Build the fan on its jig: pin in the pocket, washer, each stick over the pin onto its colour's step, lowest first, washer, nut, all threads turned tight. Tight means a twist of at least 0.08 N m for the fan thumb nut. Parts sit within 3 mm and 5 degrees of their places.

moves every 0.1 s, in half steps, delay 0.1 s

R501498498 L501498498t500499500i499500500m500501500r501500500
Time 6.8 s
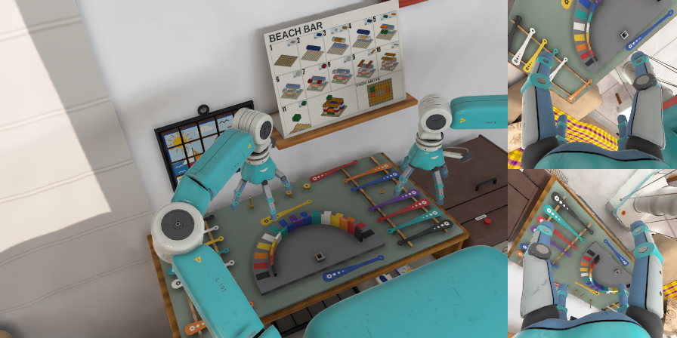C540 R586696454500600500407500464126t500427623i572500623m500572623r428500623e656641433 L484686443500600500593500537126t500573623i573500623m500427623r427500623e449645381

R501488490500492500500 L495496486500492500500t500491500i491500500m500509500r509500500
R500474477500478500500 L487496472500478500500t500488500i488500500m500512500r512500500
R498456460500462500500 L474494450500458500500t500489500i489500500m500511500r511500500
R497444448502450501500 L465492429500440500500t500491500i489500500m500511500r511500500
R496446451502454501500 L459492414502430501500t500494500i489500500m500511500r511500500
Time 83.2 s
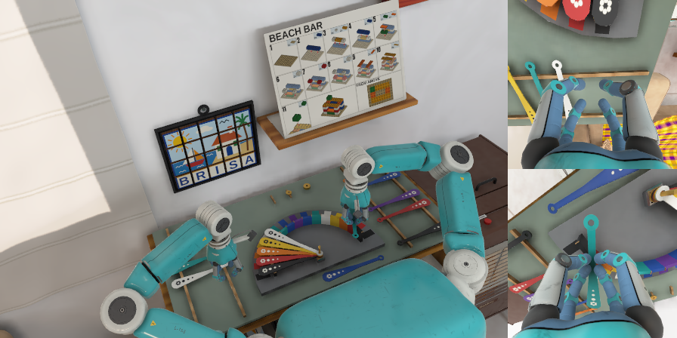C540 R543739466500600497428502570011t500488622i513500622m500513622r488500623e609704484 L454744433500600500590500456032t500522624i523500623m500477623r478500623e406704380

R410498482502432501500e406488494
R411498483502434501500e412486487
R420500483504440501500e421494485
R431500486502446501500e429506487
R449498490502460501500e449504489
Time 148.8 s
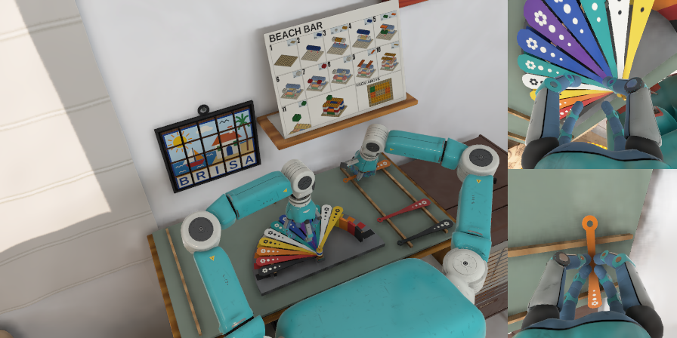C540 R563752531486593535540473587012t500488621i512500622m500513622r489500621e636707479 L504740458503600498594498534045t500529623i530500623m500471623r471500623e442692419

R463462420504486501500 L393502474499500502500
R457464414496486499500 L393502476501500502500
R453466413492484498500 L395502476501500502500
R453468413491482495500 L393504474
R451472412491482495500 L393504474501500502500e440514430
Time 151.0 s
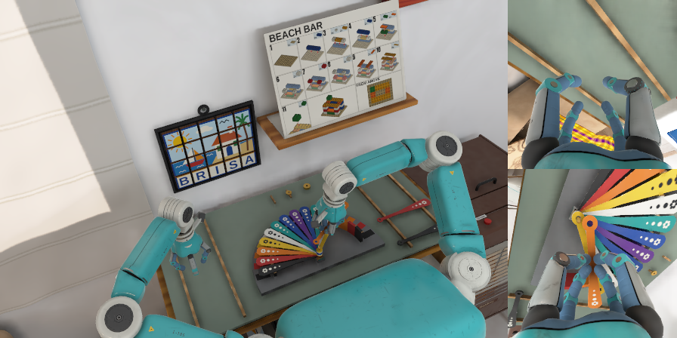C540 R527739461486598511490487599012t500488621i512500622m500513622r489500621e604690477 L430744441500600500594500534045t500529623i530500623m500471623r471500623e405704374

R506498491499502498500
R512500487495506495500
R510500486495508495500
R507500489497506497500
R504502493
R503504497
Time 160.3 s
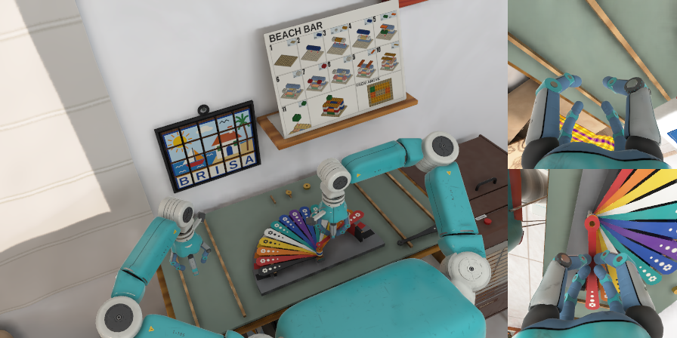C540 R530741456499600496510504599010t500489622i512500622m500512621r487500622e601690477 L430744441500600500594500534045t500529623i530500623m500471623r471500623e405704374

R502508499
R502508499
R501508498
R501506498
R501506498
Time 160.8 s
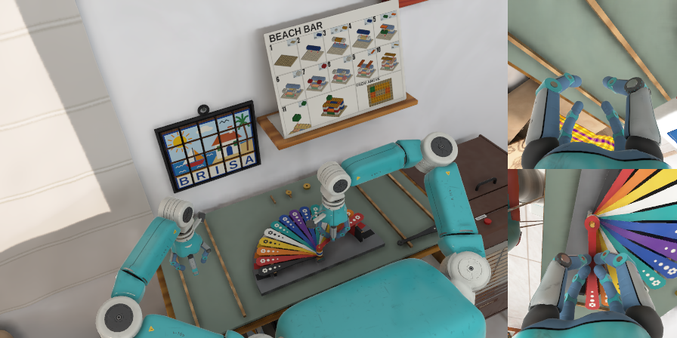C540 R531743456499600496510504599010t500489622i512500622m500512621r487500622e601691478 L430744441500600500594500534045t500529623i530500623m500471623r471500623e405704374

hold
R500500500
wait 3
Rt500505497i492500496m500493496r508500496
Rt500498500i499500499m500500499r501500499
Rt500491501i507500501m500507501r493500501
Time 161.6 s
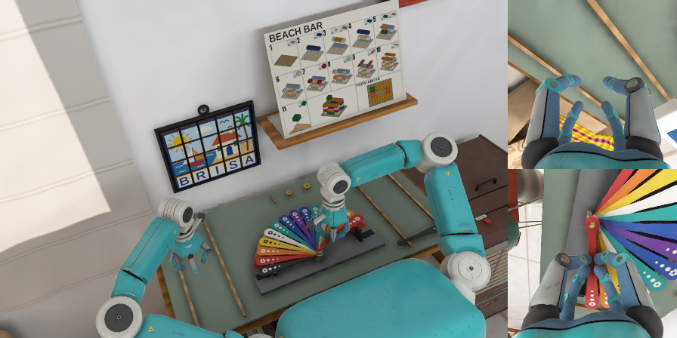C540 R531744456499600496510504599010t500489622i512500621m500512621r487500622e602692478 L430744441500600500594500534045t500529623i530500623m500471623r471500623e405704374

Rt500489502i510500502m500510502r490500502
Rt500488502i512500502m500511502r489500502
Ri507500501m500507501r493500501
R501494496t500498500m500503500r497500500
R503492497
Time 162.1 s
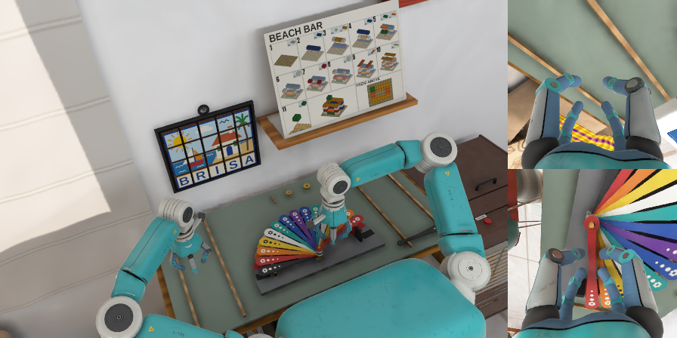C540 R531744456499600496510504599033t500476623i523500623m500523623r477500623e601692478 L430744441500600500594500534045t500529623i530500623m500471623r471500623e405704374

R508480500r501500500
R520470501500502500500
R549470503500508500500
R576478504500512500500e579492490
R594488506502512501500e597496484
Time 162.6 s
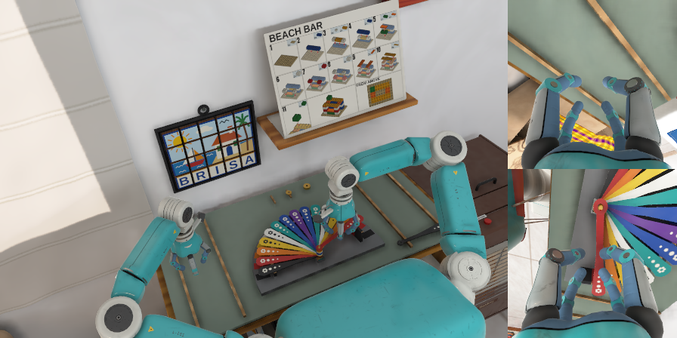C540 R540738457499600496515504599033t500477623i523500623m500523623r477500623e612690477 L430744441500600500594500534045t500529623i530500623m500471623r471500623e405704374

R598494505502514501500
R597502507502514501500
R597508507500514500500
R597514507501514498500
R595522507501514498500
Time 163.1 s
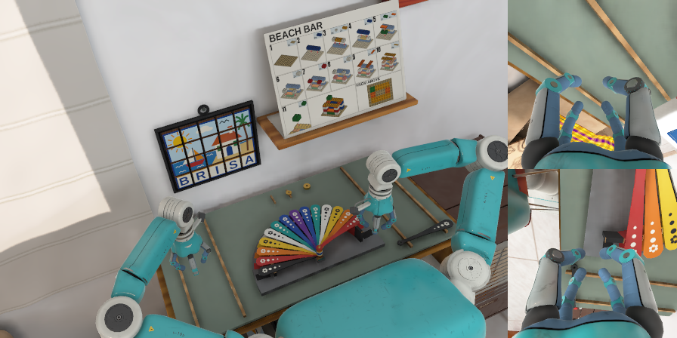C540 R567740460498600497528503596033t500477623i523500623m500523623r478500623e640695470 L430744441501600500594500534045t500529623i530500623m500471623r471500623e405704374

R592530506501512496500e590524449
R590536505501512496500e581528445
R579534505501512496500e572530447
R567532505501510496500
R549524503501506496500
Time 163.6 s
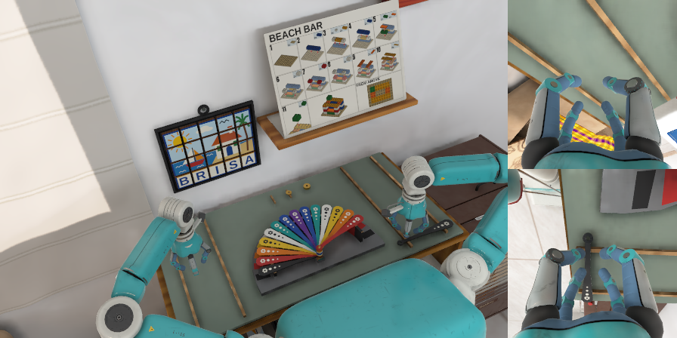C540 R589749462500600498538502592033t500477623i523500623m500523623r478500623e661702457 L430744441500600500594500534045t500529623i530500623m500471623r471500623e405704374

R533514500501504498500
R516506500
hold
hold
hold
hold
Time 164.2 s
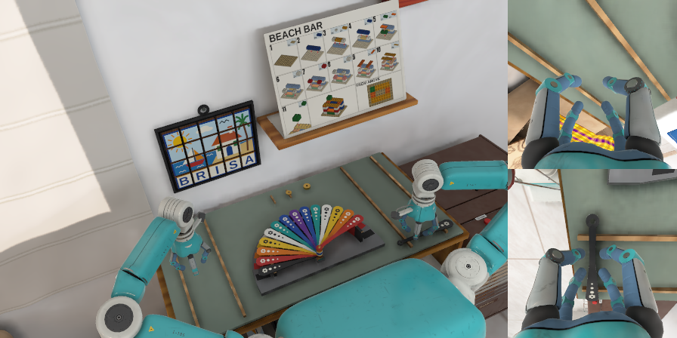C540 R593752463501600498540501592033t500477623i523500623m500523623r478500623e665704453 L430744441500600500594500534045t500529623i530500623m500471623r471500623e405704374

R501506498
R502514499
R502518499
R501516498
R500508500
hold
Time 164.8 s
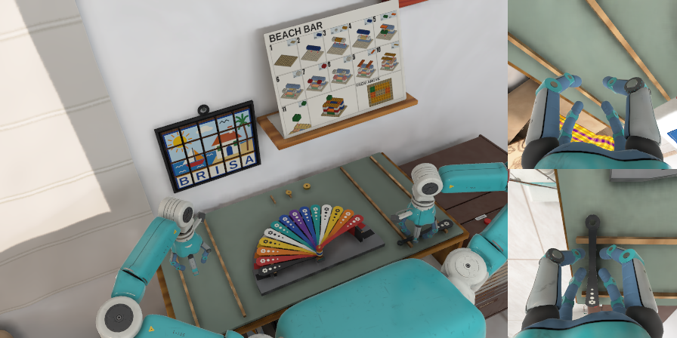C540 R593756463501600498540501592033t500477623i523500623m500523623r478500623e665705453 L430744441500600500594500534045t500529623i530500623m500471623r471500623e405704374

hold
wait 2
R501498498t500508500i492500500m500493500r505500500
Rt500510500i490500500m500490500
Rt500505500i493500500r505500500
Rt500505500i495500500m500495500r505500500
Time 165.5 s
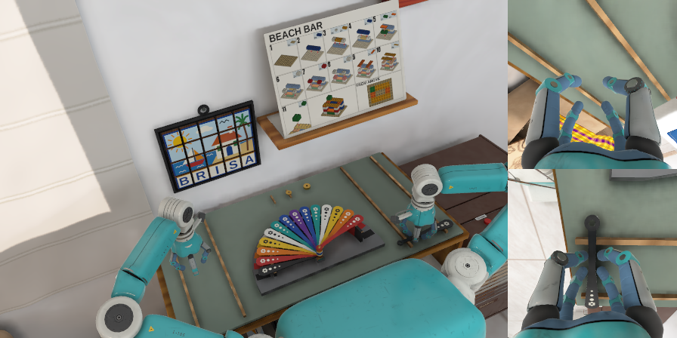C540 R593756463500600498540501592018t500485623i516500623m500516623r482500623e665705453 L430744441500600500594500534045t500529623i530500623m500471623r471500623e405704374

Rt500501500i499500500m500497500r505500500
Rt500503498i496500498m500497498r503500498
Rt500506497i491500496m500492496r507500496
Rt500506497
R501496498r506500497
R501492498t500504498i492500496m500493497r507500497
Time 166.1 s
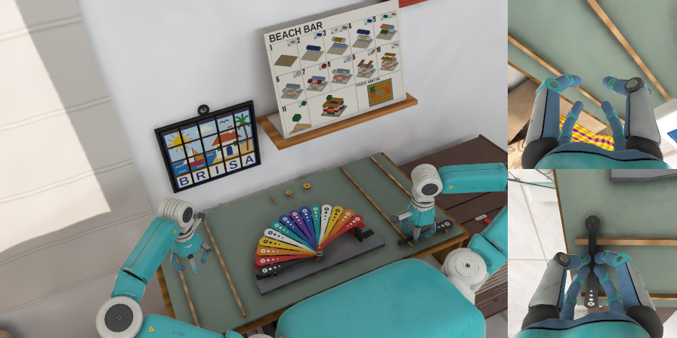C540 R593756463500600498540501592011t500488622i513500622m500512622r486500622e665705453 L430744441500600500594500534045t500529623i530500623m500471623r471500623e405704374

R499482498t500505497i491500495m500491496r508500496
R495474497t500506497i490500494m500490495r510500495
R473466493t500507497i489500494m500489494r511500495
R450460487500498500500
R428460481500496500500
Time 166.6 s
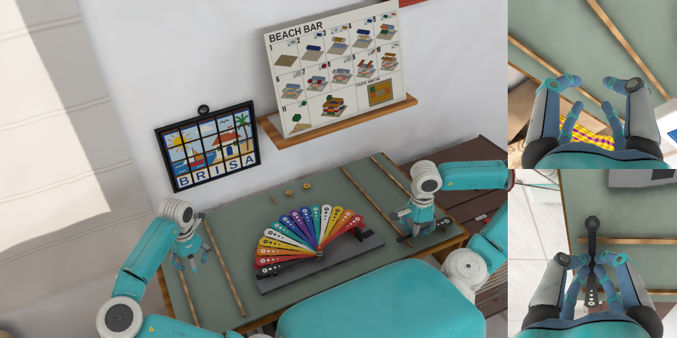C540 R590750462501600498539501592011t500488622i513500622m500512622r486500622e660702458 L430744441500600500594500534045t500529623i530500623m500471623r471500623e405704374

R415466477500494500500e416458558
R407470475
R405474477499496502500
R406478479499494502500
R406480481
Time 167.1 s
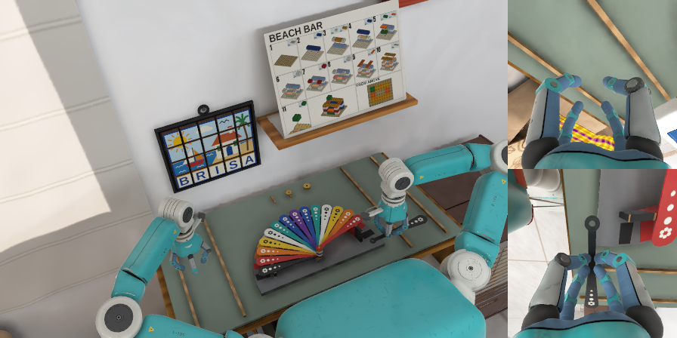C540 R566742456501600498535501594011t500488622i513500622m500512622r486500622e634692472 L430744441500600500594500534045t500529623i530500623m500471623r471500623e405704374

R404482481500496500500e395470520
R406484481499494502500
R413488483
R426490489499496502500
R446492492
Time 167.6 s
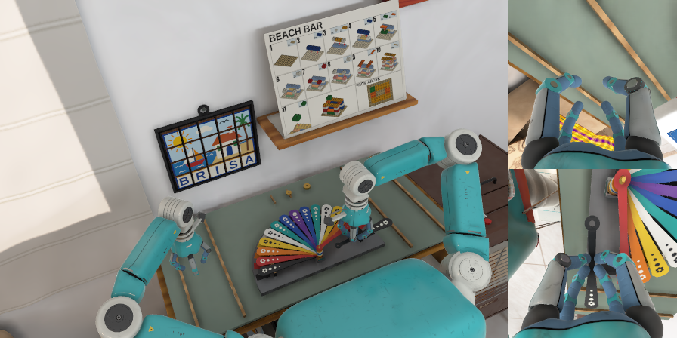C540 R541739451501600498532502595011t500488622i513500622m500512622r486500622e608687475 L430744441500600500594500534045t500529623i530500623m500471623r471500623e405704374

R465494493
R483496495
hold
hold
hold
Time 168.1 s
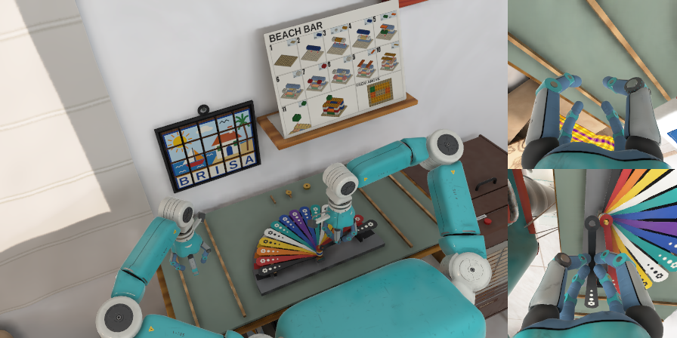C540 R534738450501600498531502595011t500488622i513500622m500512622r486500622e603687475 L430744441500600500594500534045t500529623i530500623m500471623r471500623e405704374

hold
R495500509499498498500
R490502520495498497500
R490502522
R494502515496500499500e496502501
R497502505e498500499
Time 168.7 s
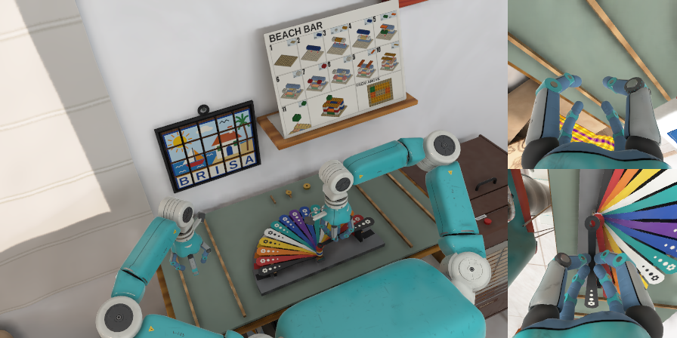C540 R533739454502600495530504595011t500488622i513500622m500512622r486500622e602688476 L430744441500600500594500534045t500529623i530500623m500471623r471500623e405704374

R498502499
R500508500
R502510499
R502508499
R501506498
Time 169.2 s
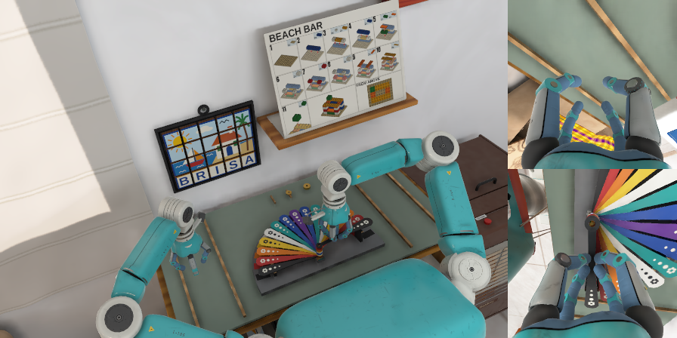C540 R532742454502600494530505595011t500488622i513500622m500512622r486500622e602690477 L430744441500600500594500534045t500529623i530500623m500471623r471500623e405704374

R501508498
R501506498
R501504498
R501502498
hold
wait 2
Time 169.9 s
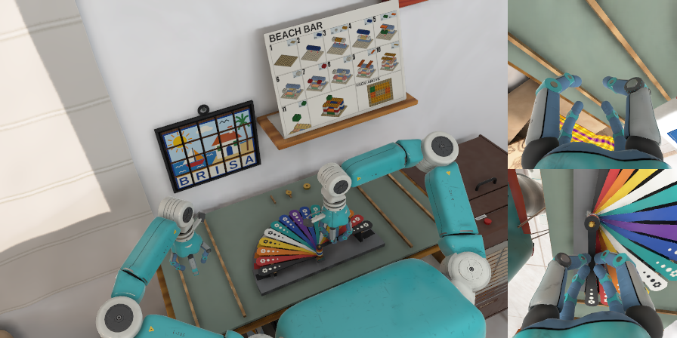C540 R532743454502600494530505595011t500488622i513500622m500512622r486500623e601690477 L430744441500600500594500534045t500529623i530500623m500471623r471500623e405704374

R501500498
R501498498
hold
hold
R503498497
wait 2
R501500498
hold
R500502500
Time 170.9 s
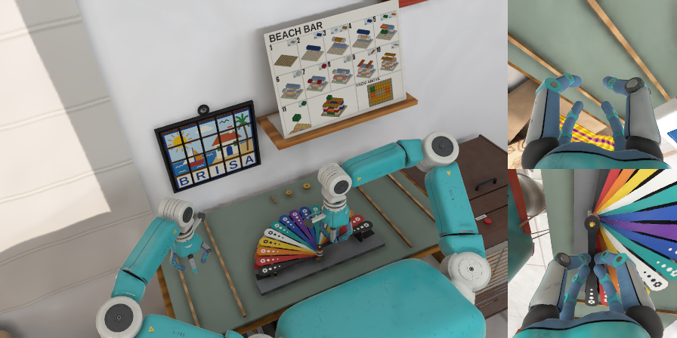C540 R532743454502600494530505595011t500488622i513500622m500512622r486500623e602690477 L430744441500600500594500534045t500529623i530500623m500471623r471500623e405704374

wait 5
R501500498
R501498498
hold
R499498498
R497498497
R495498497
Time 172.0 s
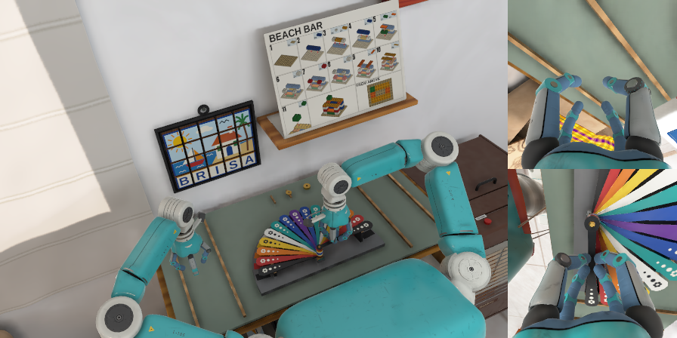C540 R532743454502600494530505595011t500488622i513500622m500512622r486500623e601690477 L430744441500600500594500534045t500529623i530500623m500471623r471500623e405704374

R499500498
R502500499
R504502501
R504502501
hold
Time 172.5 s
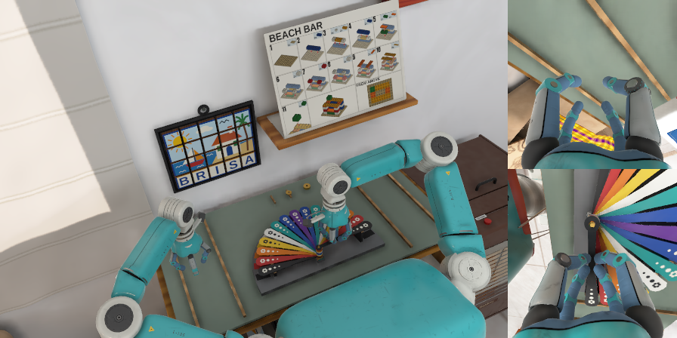C540 R532743454502600494530505595011t500488622i513500622m500512622r486500623e601690477 L430744441500600500594500534045t500529623i530500623m500471623r471500623e405704374

hold
R502502499
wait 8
R502500501
R502498501
hold
R502498499
hold
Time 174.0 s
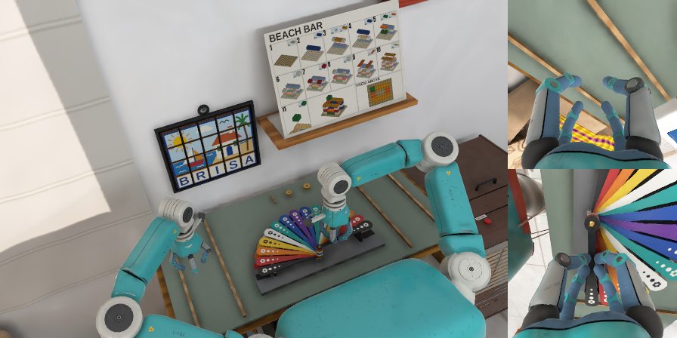C540 R532743454502600494530505595011t500488622i513500622m500512622r486500623e602690477 L430744441500600500594500534045t500529623i530500623m500471623r471500623e405704374

R502498499
hold
R501500498
hold
R499502498
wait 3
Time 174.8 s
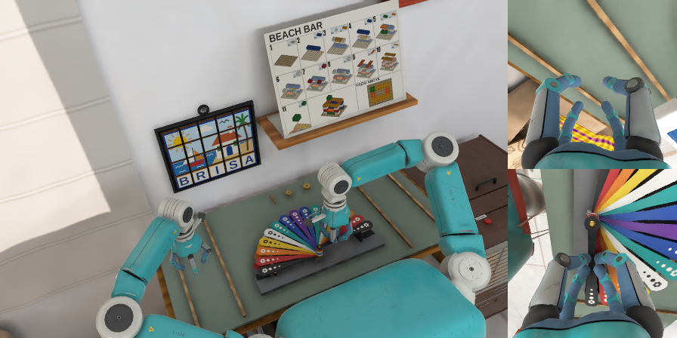C540 R532743454502600494530505595011t500488622i513500622m500512622r486500623e602690477 L430744441500600500594500534045t500529623i530500623m500471623r471500623e405704374

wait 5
R499500498
hold
R499502498
hold
hold
hold
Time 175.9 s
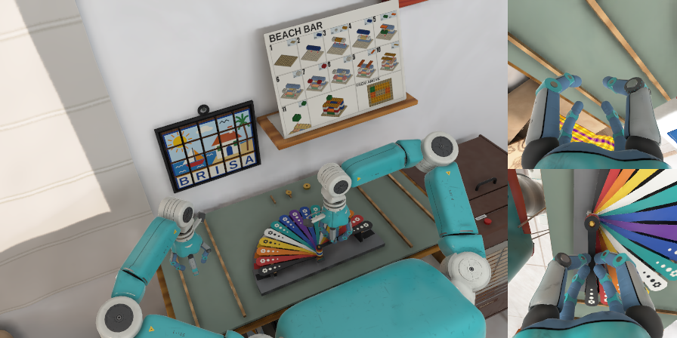C540 R532743454502600494530505595011t500488622i513500622m500512622r486500623e601690477 L430744441500600500594500534045t500529623i530500623m500471623r471500623e405704374

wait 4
R499500498
R499498498
hold
R501496498
hold
hold
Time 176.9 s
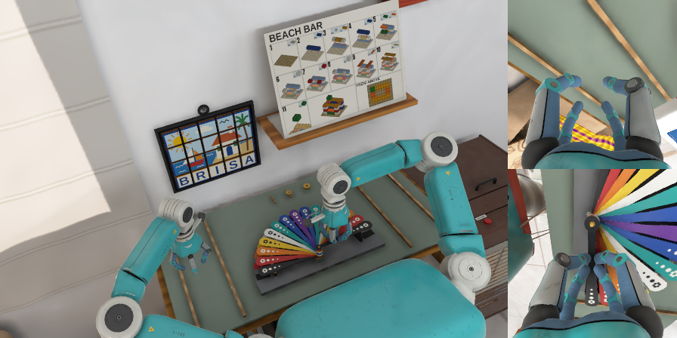C540 R532743454502600494530505595011t500488622i513500622m500512622r486500623e601690477 L430744441500600500594500534045t500529623i530500623m500471623r471500623e405704374

hold
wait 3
R501498498502500499500
R501500498
R501502498
R502504499
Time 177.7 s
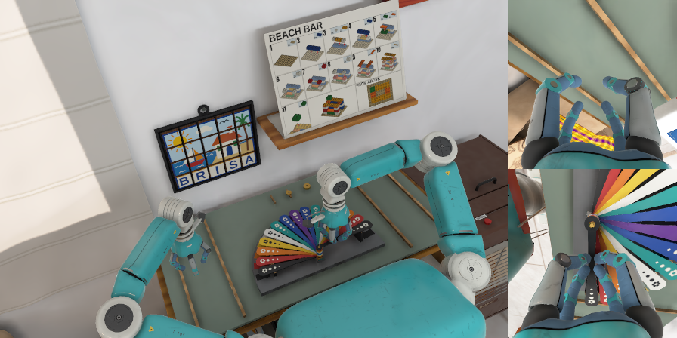C540 R532743454503600495530503595011t500488622i513500622m500512622r486500623e601690477 L430744441500600500594500534045t500529623i530500623m500471623r471500623e405704374

R502504499501500498500
hold
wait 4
R500500500
R500496500
R501494498
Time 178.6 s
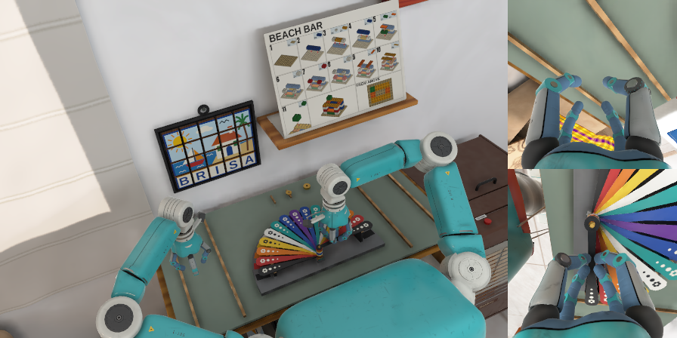C540 R532743454503600495530503595011t500488622i513500622m500512622r486500623e600690477 L430744441500600500594500534045t500529623i530500623m500471623r471500623e405704374

hold
R501494498
R499496498
hold
hold
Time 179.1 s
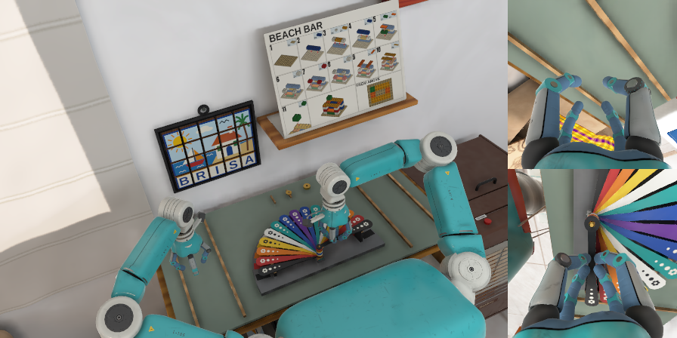C540 R532742454504600496530503595011t500488622i513500622m500512622r486500623e600690477 L430744441500600500594500534045t500529623i530500623m500471623r471500623e405704374

hold
hold
R502496499
hold
hold
hold
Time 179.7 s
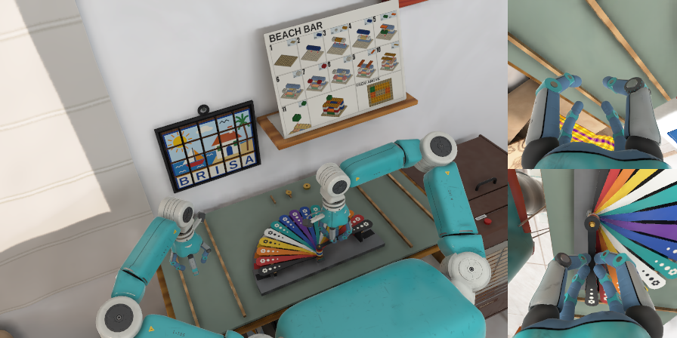C540 R532742454504600496530503595011t500488622i513500622m500512622r486500623e600690477 L430744441500600500594500534045t500529623i530500623m500471623r471500623e405704374

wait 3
R502498501
R502500501
hold
R501500498
R501502498
R501504498
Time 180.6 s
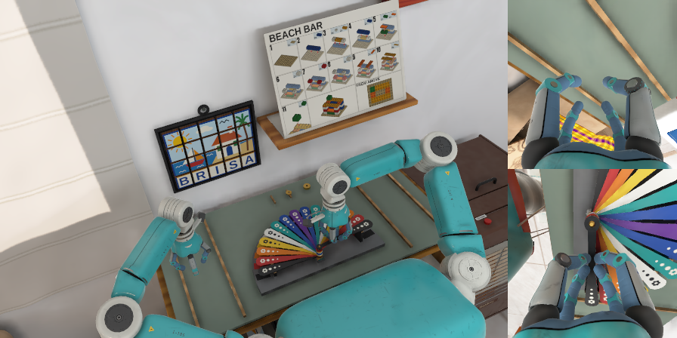C540 R532743454504600496530503595011t500488622i513500622m500512622r486500623e601690477 L430744441500600500594500534045t500529623i530500623m500471623r471500623e405704374

hold
R501502498
hold
hold
hold
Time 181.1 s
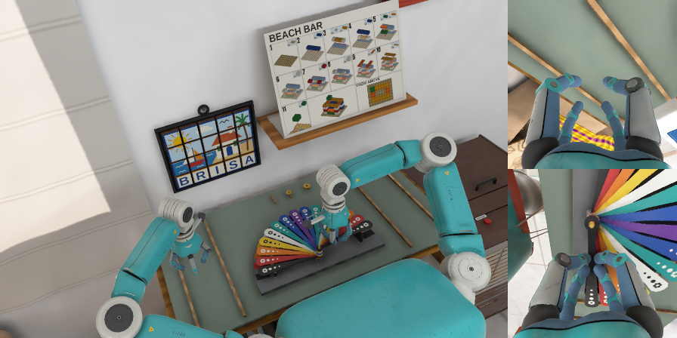C540 R532744454504600496530503595011t500488622i513500622m500512622r486500623e600690477 L430744441500600500594500534045t500529623i530500623m500471623r471500623e405704374

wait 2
Rt500505497i491500495m500492495r508500495
Rt500496499i501500499m500502499r499500498
Rt500487501i512500501m500513501r489500501
R502498499502498501500t500483501i516500501m500517501r485500501
Rt500485502i516500502m500516502r486500502
R501498498500500500500t500493500i513500501m500511501
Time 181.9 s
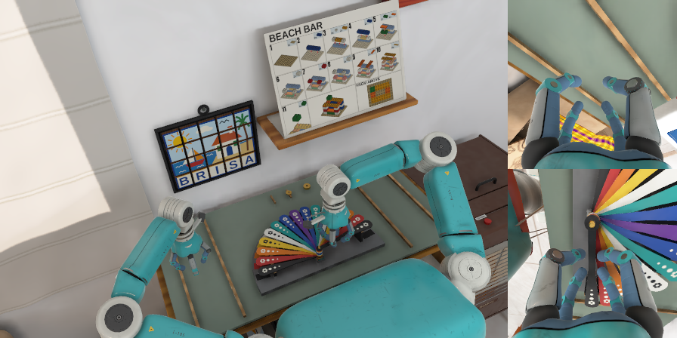C540 R532744454504600496529502596038t500473623i523500622m500525622r474500623e601690477 L430744441500600500594500534045t500529623i530500623m500471623r471500623e405704374

R500496500i510500501m500507501
R500492500i505500501m500506501r499500500
R496478507i500500501e502490494
R492466516501500502500i498500500m500501500e498486491
R483462539505502503500m500498500e495492495
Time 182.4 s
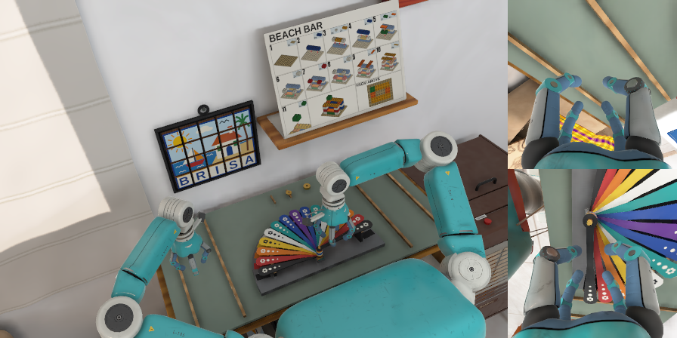C540 R531740456503600496529503596048t500471623i531500624m500532623r471500623e601689476 L430744441500600500594500534045t500529623i530500623m500471623r471500623e405704374

R476468558507500504500e490500499
R476478552505500503500e487502501
R484486535503500503500
R493492517
hold
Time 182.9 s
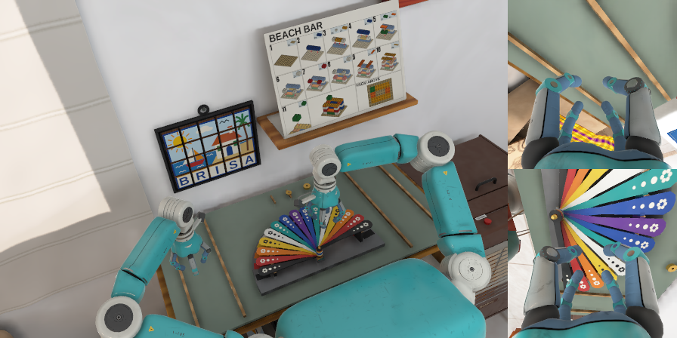C540 R526735467500600500530500596046t500471623i530500623m500530623r471500623e598689477 L430744441500600500594500534045t500529623i530500623m500471623r471500623e405704374

hold
R501498498
Rr499500500
Rt500494503i509500502m500506502r490500502
Rt500481504i531500502m500520503r469500502
Rt500468503i554500493m500534502r447500494
Rt500463498i552500488m500537498r444500485
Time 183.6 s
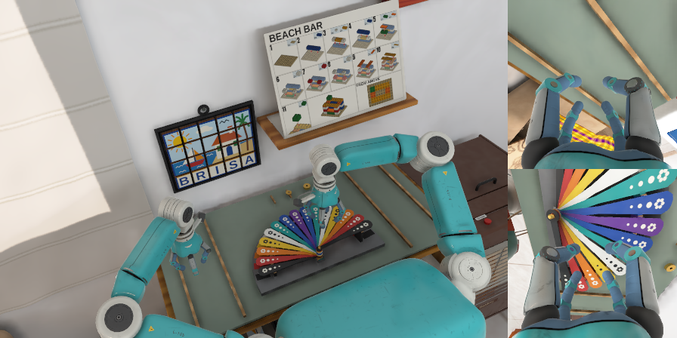C540 R526735467500600500530500596066t500460626i545500626m500540626r455500626e598689477 L430744441500600500594500534045t500529623i530500623m500471623r471500623e405704374

Ri536500486m500527496r460500483
hold
Rt500495498i509500494m500506498r490500493
Ri506500496
R500496500t500503500i506500495m500497500
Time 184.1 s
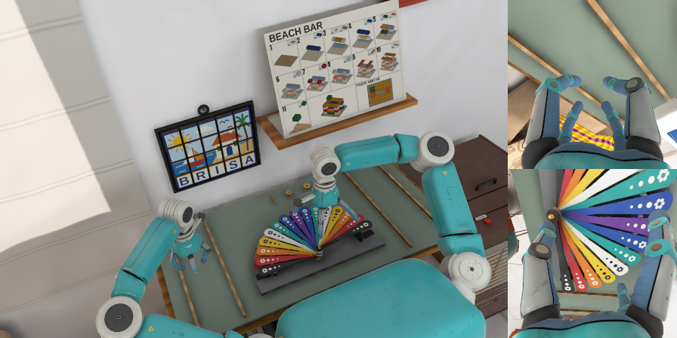C540 R526735467500600500530500596126t500428623i591500612m500572623r406500610e598689477 L430744441500600500594500534045t500529623i530500623m500471623r471500623e405704374

R499494510500500506500t500513500i504500497m500488500
R500492525503498513500m500488500
R500490546504496524500t500510499m500489499
R498490562506496531500t500506499m500489499
R498490570507496535500t500505500m500488500
